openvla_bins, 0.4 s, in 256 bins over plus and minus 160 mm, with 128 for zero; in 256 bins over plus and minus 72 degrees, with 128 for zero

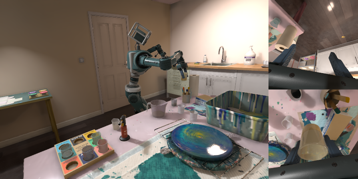R 461 -118 1258, 30 95 2, 71 -24 67, 55. L 416 -365 1789, 55 82 13, 19 -27 94, 87. Base. Camera 539, -7 -96 -26

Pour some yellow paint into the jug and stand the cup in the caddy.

128 128 128 128 128 128 113 128 128 128 128 128 128 201 107 120 110
